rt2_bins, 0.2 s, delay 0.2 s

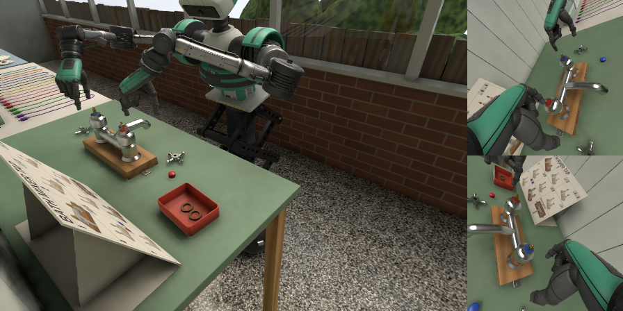R 617 -154 1015, 0 -2 -100, 71 71 -1, 49, tips 15 3 125, 15 92 126, 6 44 74, -10 40 66, -21 39 60. L 568 129 1036, 0 -2 -100, -71 71 -2, 47, tips 15 -3 125, 15 -88 126, 6 -43 74, -10 -40 66, -22 -39 60. Base. Camera 943 839 1380, -61 -56 -56, -66 75 -4

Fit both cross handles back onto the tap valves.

0 129 101 103 130 128 128 169 128 128 129 128 123 128 128 128 128 128 128 128 128 128 128 117 138 95 129 127 127 175 128 129 128 128 129 128 128 128 128 128 128 128 128 128 128 128 128 128
